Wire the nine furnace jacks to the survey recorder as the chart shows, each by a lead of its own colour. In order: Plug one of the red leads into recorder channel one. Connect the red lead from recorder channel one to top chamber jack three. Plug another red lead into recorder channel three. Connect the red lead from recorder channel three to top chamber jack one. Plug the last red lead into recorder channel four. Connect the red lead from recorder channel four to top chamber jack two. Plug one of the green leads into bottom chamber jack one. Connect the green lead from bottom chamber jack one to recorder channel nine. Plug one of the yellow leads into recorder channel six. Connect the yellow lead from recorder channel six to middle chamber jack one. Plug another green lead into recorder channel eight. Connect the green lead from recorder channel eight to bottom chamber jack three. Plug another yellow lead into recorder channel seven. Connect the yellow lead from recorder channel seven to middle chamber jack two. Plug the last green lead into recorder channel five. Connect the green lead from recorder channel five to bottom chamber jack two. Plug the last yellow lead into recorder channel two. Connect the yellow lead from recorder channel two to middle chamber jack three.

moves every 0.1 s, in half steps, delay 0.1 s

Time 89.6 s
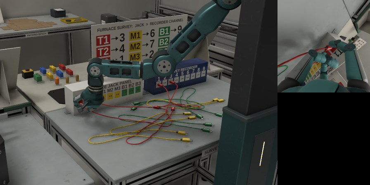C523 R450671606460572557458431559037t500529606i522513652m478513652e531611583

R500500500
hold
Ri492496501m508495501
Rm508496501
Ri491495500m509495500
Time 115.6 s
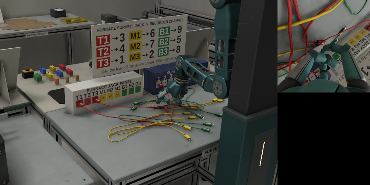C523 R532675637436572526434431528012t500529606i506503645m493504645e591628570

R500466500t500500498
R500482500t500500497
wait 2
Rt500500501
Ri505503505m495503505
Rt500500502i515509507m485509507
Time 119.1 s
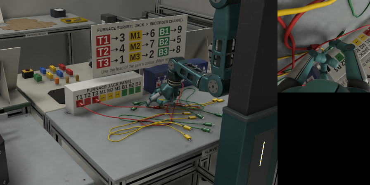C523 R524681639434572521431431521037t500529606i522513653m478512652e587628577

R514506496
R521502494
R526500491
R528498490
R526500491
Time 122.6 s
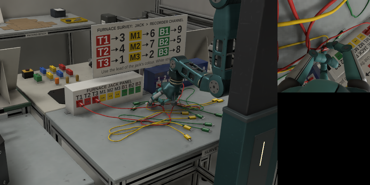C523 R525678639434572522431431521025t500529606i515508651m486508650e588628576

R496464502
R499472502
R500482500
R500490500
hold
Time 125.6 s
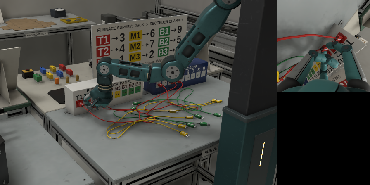C523 R458671611460572557458431559025t500529606i514508650m485509650e539616585

hold
hold
hold
hold
hold
R496500502500504500500
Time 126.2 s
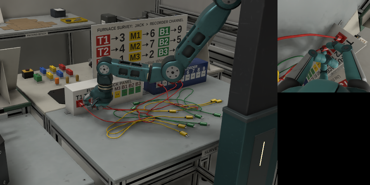C523 R458671611460572557458431559025t500529607i514508650m485509650e540616585

R492500506500508500500
R487498512500510500500
R486498517500512500500
R486500517500510500500
R488502516
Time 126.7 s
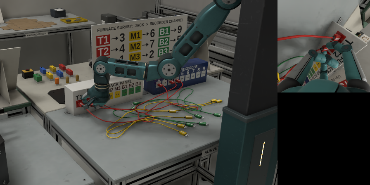C523 R455671614465572560463431562025t500529606i514508650m485509650e535613586

R490502515
R490502515
R490500512
R489502512
hold
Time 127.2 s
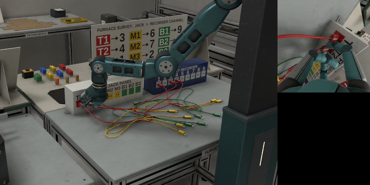C523 R454671616466572560463431562025t500529606i514508650m485509650e533612587

hold
hold
Ri507504498m493504498
hold
Ri507504498m493504498
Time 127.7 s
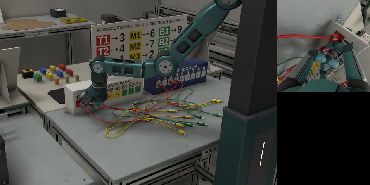C523 R454671617465572560464431562031t500529607i517510647m481511648e532611587

Ri510506500m491505499
Ri508505503m496502502
Ri509505505m499501504
Ri505503504m505497502
Ri504502504m506497502
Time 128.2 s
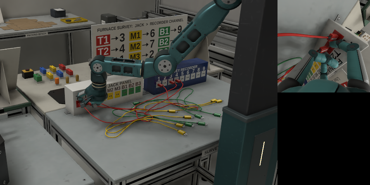C523 R454671618465572560464431562039t500529606i524514649m477513650e532611587

Ri503501503m505497502
R497504500i502501503m500500501
Ri501501502m497502499
Ri501501501
Ri501501499
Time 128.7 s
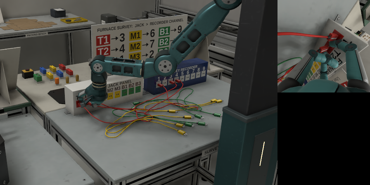C523 R453671618465572560464431562037t500529607i523513651m479512650e532611587

Ri502501498
R504504495500498500500i502501497
R510502488500494500500
R521502479501492498500i502501499m498501500
R527500475501490498500i502501501
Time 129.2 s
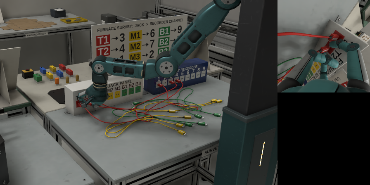C523 R455671616463572559462431561038t500529606i524514648m478513650e535614586

R524500478500490500500i501500503m497502500
R517500486500492500500i499499502m497502501
Ri498499502m500500501
R503500497i497499502m502499502
hold
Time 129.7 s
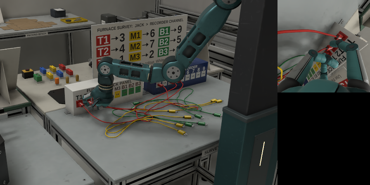C523 R459671612460572557459430559040t500529606i524514651m476514651e540617585

Rm502499501
Ri492496501m508495501
hold
Ri492495500m509495500
Ri494497500
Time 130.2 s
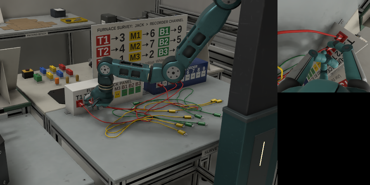C523 R459671612460572557459430559027t500529606i516509653m484509653e540617585

hold
hold
hold
hold
hold
hold
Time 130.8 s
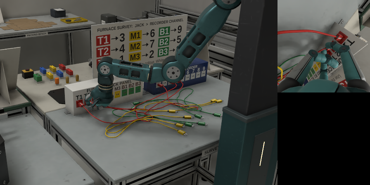C523 R459671612460572557459430559022t500529607i512507653m487507653e540617585

R497500503
R495500506
R490498512
R486498517
R479496521i499500499
R473496525m497502502
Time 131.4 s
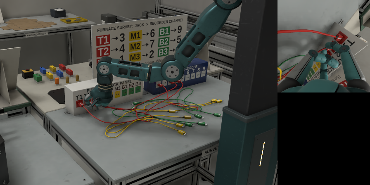C523 R458671613461573557458431559021t500529607i513507653m490506651e538616586

R471496525t500500498m495503504
R475500523i498499500m494504505
Ri497498499m492505505
hold
hold
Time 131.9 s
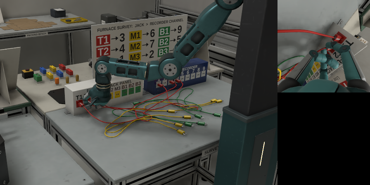C523 R457671614461573557458431559020t500529605i513508653m491505651e536614586

R481500518
R485498511
R493494502
R504486493t500500502i499499500m496502503
R520474486502494504500t500500499m494504503
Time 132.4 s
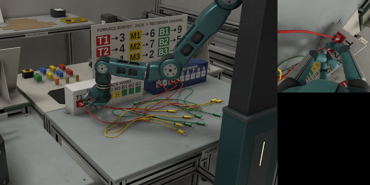C523 R457671613461572557458431559020t500529605i512507652m490506651e537615586

R542462486502484504500m493504502
R571462498503468505500m498501500
R590464515505454507500m502499499
R606472536506440505500t500500501m504498499
R610480550507432504500m503498499
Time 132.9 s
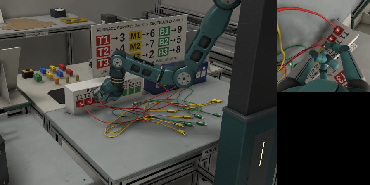C523 R471661613444569546448428546023t500529604i512507653m486508653e561625586

R613492556506430502500t500500502
R612500555507430501500t500500502
R610508553507430498500
R607518553505430494500
R602528554502432491500
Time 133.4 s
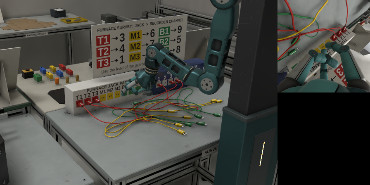C523 R499660625426567507433426504022t500529606i512507653m488507653e581629584

R592536553501436490500t500500498
R570542548499448492500
R548544539499462492500
R522538527500480494500
R505526515501492496500
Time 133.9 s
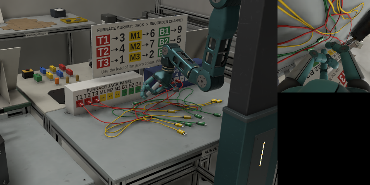C523 R518670636435571473434430473022t500529604i512507653m488507653e578628591

R499514507t500500501
Rt500500502
hold
hold
Ri508505499m492505499
